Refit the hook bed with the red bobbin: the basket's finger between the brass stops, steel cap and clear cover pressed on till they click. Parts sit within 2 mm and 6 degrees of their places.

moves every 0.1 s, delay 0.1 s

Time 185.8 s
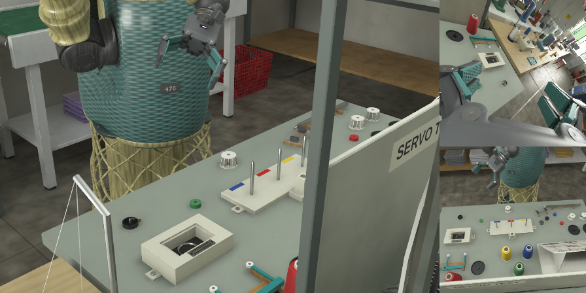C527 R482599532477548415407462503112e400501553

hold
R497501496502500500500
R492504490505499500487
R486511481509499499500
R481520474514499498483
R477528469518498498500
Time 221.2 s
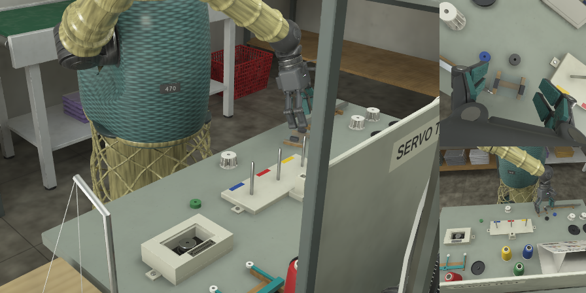C527 R558651592529595486455500411096e460536534

R499500499
hold
R500500500
hold
hold
R499506501500499501497
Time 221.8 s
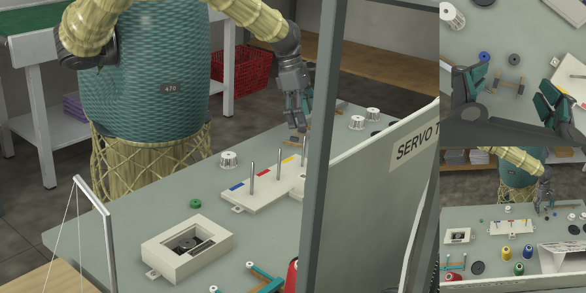C527 R558651592529595486455500411096e460536534

R499513501500499501496
R500516500500500500500
R500515500
R500512501
R500510501
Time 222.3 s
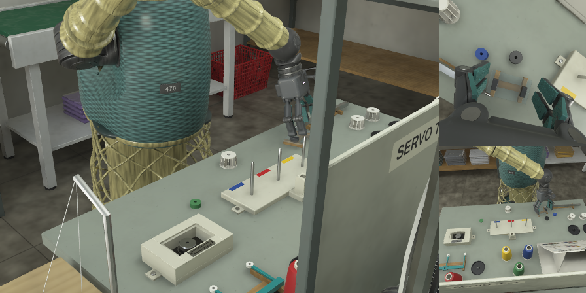C527 R557658592528595486455500411092e463539534

hold
R499501500500500500497
hold
R500500500500500500460
R501500500500500500460
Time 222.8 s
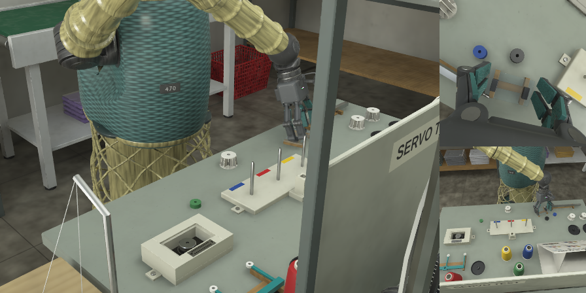C527 R557660592528595486455500411086e464540534

R500500500500500500460
R500500500500500500490
R500500500500500500490
R500500500500500500490
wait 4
R501500498
R501499496
R502499493
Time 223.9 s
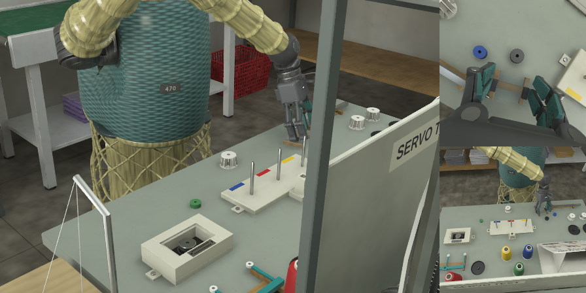C527 R557660592528595486455500411075e464540533

R503499490
R502498489
R500496491
R498490494
R493484494500501500500
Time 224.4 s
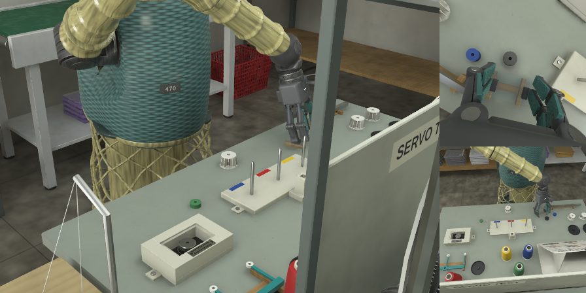C527 R558659588528595486455500411075e460540531

R482483487
R471485478500502500500
R462487470500503500500
R457488467500503501500
R456490465500503501500
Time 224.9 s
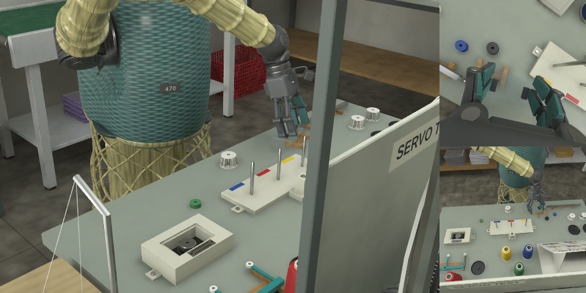C527 R544651577528595485452500412075e439534524

R456492463500504501500
R456494461500504501500
R458494459500504501500
R460495458500504501500
R462496456500504501500
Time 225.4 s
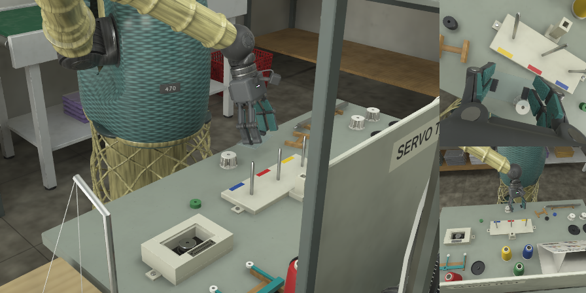C527 R521647555527595484446501416075e407534517

R465496454500504501500
R467497452500504501500e447514494
R470497450500504501500
R473498448500504500500
R477498446499504500500
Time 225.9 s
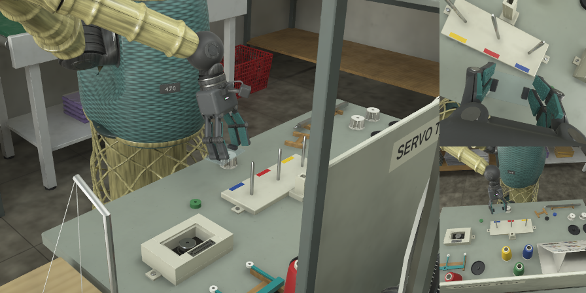C527 R503645529525595483441501420075e378542514

R480499446499504501500
R482500445499504501500
R485500444499504500500
R487501443499504500500
R489502443500504500500e489516495
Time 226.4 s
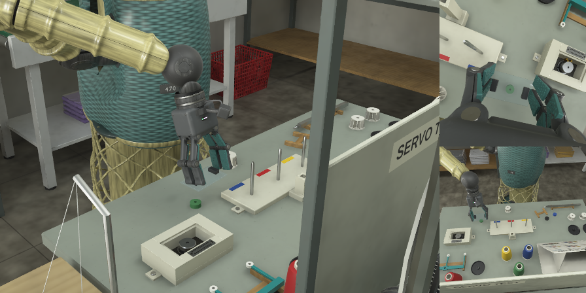C527 R493645499524595481435501424075e365549513

R491503443500503501500e494517493
R492505443499503500500
R494507448499503500500
R496508455499503500500
R498509468
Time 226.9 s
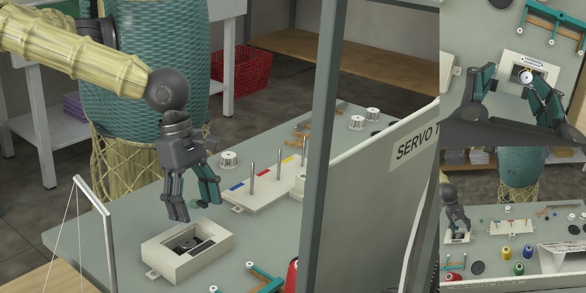C527 R489648470522595480431501428075e364557510

R499510481499501500500
R500506492
hold
hold
hold
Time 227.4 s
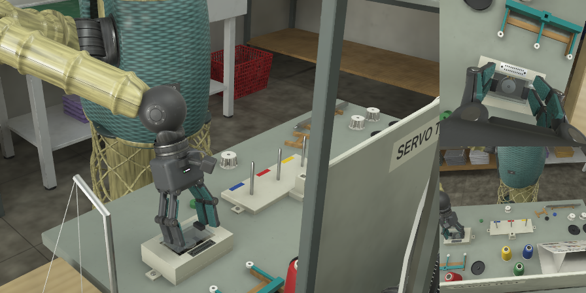C527 R488651462522595479430500429075e365559508

hold
hold
hold
R501499501
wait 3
R500502500496500499500
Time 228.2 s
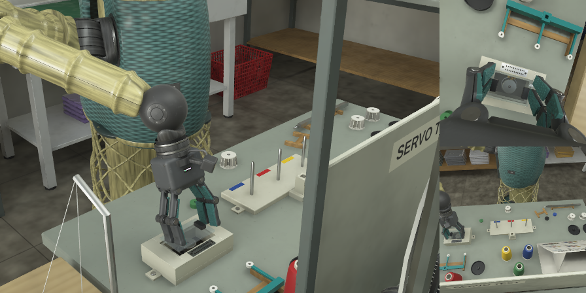C527 R488651462522595479430500429075e365559508

R500504500493500499500
R500504500494500499500
R500504501497500499500
R500503502
R500501502
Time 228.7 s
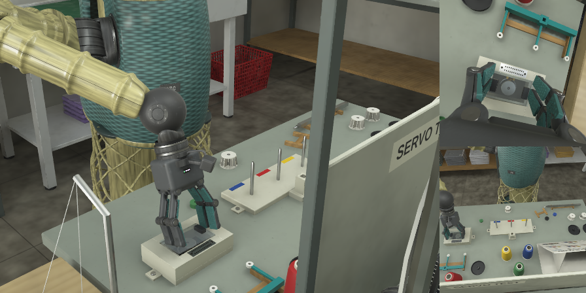C527 R488653462524593472430496429075e364558509

R501501502
R501501502501500501500
R501502501503500501500
R501503500504500501500
R500505500505500501500
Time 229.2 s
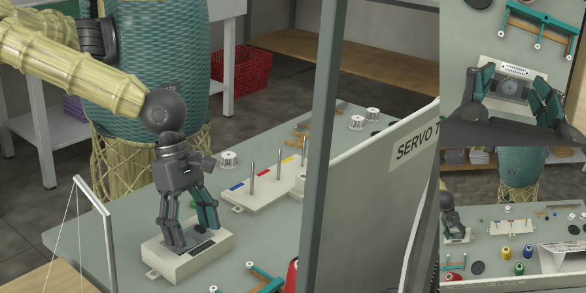C527 R488653463523594474430498429075e365559508

R500507500504500501500
R500510500
R500512500
R500514500
R500516500
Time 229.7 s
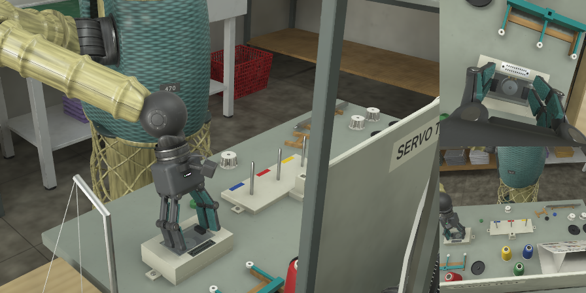C527 R488654462522595478430500429075e366560508

hold
hold
R500510500
R500506500
R500503500
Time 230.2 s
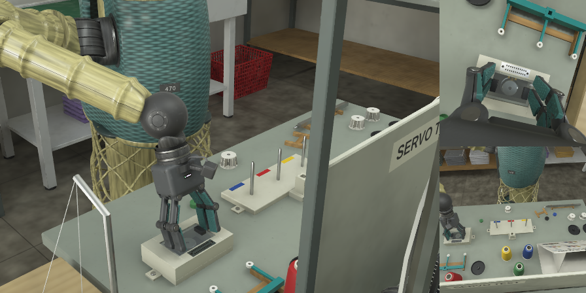C527 R488654462522595478430500429075e366560508

R500501500501500500513
hold
hold
hold
hold
hold
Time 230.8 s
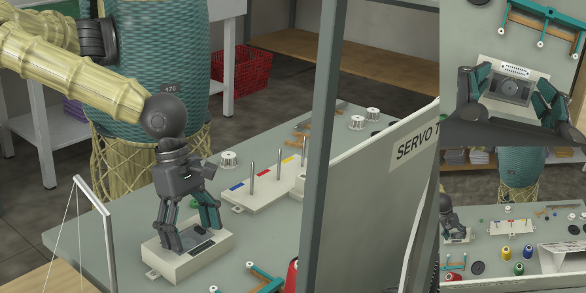C527 R488655462522595479430500428088e366560508

R500490501
R500479502500500500506
R497468508
R493462515500500500512
R488461524
